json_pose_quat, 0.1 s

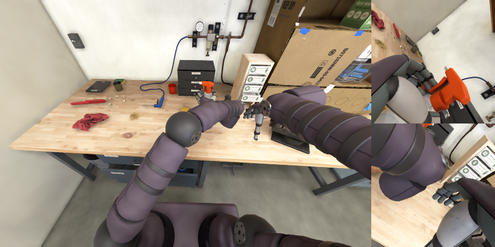R 449 -293 251, 0 0 -100, 100 0 0, 114, tips 15 -24 137, 21 109 141, 4 109 141, -13 110 136, -28 111 118. L 730 -118 261, 100 -10 0, -10 -100 0, 45, tips 16 -14 139, 20 -75 140, 4 -73 140, -12 -70 136, -28 -72 121. Camera 53 0 677, 69 2 -72, 2 -100 0
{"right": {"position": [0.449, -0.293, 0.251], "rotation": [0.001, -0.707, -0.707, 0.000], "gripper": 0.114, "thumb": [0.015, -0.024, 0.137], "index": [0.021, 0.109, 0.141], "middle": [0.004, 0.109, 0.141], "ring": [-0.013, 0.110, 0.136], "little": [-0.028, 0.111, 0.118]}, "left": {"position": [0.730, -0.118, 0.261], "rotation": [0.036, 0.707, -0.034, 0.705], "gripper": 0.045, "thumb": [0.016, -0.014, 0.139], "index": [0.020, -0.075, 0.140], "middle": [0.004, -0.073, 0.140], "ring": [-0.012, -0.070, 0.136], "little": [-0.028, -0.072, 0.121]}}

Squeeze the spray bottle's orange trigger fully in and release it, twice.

{"right": {"position": [0.448, -0.293, 0.252]}, "left": {"position": [0.730, -0.117, 0.263], "rotation": [0.034, 0.706, -0.037, 0.706], "gripper": 0.034, "thumb": [0.017, -0.014, 0.139], "index": [0.021, -0.075, 0.140], "middle": [0.004, -0.072, 0.140], "ring": [-0.013, -0.070, 0.136], "little": [-0.028, -0.073, 0.121]}}
